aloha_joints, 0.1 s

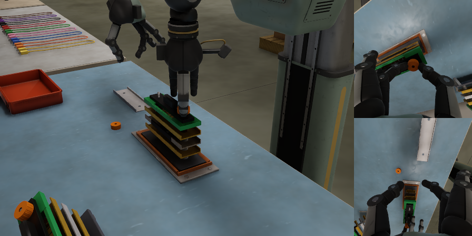R joints 121 37 -114 127 -71 17 -12, 426 -154 183, 1 1 -100, -99 -17 -1, 38, tips 0 -29 145, 23 96 135, 0 27 146, -23 103 129. L joints 114 31 -112 124 -71 11 59, 427 127 145, 0 0 -100, 52 86 1, 19, tips 0 20 144, 23 -80 145, 0 -17 146, -23 -78 145. Torso joints 730. Base. Camera 813 776 488, -44 -78 -45, -87 50 -1
[1.982, 0.549, -1.957, 2.163, -1.246, 0.193, 1.035, 0.15, 0.000, 0.020, 0.144, 0.023, -0.080, 0.145, 0.000, -0.017, 0.146, -0.023, -0.078, 0.145, 2.117, 0.638, -1.991, 2.210, -1.238, 0.291, -0.209, 0.30, 0.000, -0.029, 0.145, 0.023, 0.096, 0.135, 0.000, 0.027, 0.146, -0.023, 0.103, 0.129, 0.730, 0.000, 0.000, 0.000]

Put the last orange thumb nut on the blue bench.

[2.002, 0.554, -1.944, 2.166, -1.257, 0.218, 1.032, 0.03, 0.000, 0.005, 0.139, 0.023, -0.080, 0.145, 0.000, 0.006, 0.136, -0.023, -0.078, 0.145, 2.117, 0.638, -1.991, 2.211, -1.238, 0.291, -0.208, 0.29, 0.000, -0.028, 0.145, 0.023, 0.103, 0.129, 0.000, 0.026, 0.146, -0.023, 0.102, 0.130, 0.730, 0.000, 0.000, 0.000]
